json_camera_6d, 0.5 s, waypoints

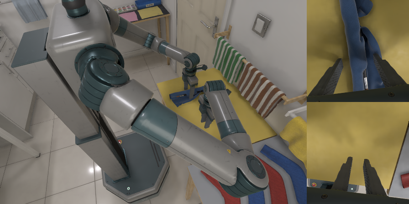R 271 111 887, 9 63 77, 29 72 -63, 27. L 235 -65 1134, 9 63 77, 28 73 -63, 74. Base. Camera 1641, -9 -63 -77
{"right": {"position": [0.271, 0.111, 0.887], "rotation": [0.954, -0.278, 0.115, 0.287, 0.724, -0.627], "gripper": 0.027}, "left": {"position": [0.235, -0.065, 1.134], "rotation": [0.955, -0.275, 0.109, 0.281, 0.727, -0.627], "gripper": 0.074}, "base": [0.000, 0.000, 0.000]}

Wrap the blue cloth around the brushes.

{"right": {"position": [0.271, 0.111, 0.887], "rotation": [0.954, -0.278, 0.115, 0.287, 0.724, -0.627], "gripper": 0.027}, "left": {"position": [0.230, -0.102, 1.083], "rotation": [0.955, -0.275, 0.109, 0.281, 0.727, -0.626], "gripper": 0.074}, "base": [0.000, 0.000, 0.000]}
